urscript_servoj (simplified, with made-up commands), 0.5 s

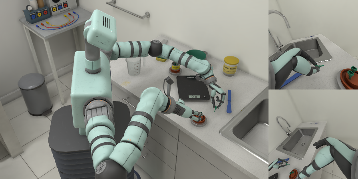R joints 12 101 28 143 -122 81 -62, 395 -243 296, 49 68 -54, 65 -70 -30, 81, tips 13 -10 103, 18 89 104, 3 90 105. L joints 80 35 -73 61 137 -42 0, 611 -15 65, -24 -54 -81, -79 59 -16, 0, tips 14 -31 105, 14 -49 105, 5 -36 58. Torso joints 265. Base. Camera 127 -990 1031, 6 77 -64, 99 -11 -4
right: servoj([0.2143, 1.7701, 0.4850, 2.4913, -2.1273, 1.4105, -1.0810])
right: rq_move(0)
right: set_thumb([0.013, -0.010, 0.103])
right: set_index([0.018, 0.089, 0.104])
right: set_middle([0.003, 0.090, 0.105])
left: servoj([1.3915, 0.6085, -1.2682, 1.0616, 2.3903, -0.7340, -0.0023])
left: rq_move(255)
left: set_thumb([0.014, -0.031, 0.105])
left: set_index([0.014, -0.049, 0.105])
left: set_middle([0.005, -0.036, 0.058])
set_torso([0.265])
set_base([0.000, 0.000, 0.0000])

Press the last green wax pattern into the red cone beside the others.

left: servoj([1.3813, 0.6553, -1.2258, 1.2181, 2.2652, -0.7282, -0.2006])
left: rq_move(254)
left: set_thumb([0.015, -0.035, 0.103])
left: set_index([0.014, -0.045, 0.104])
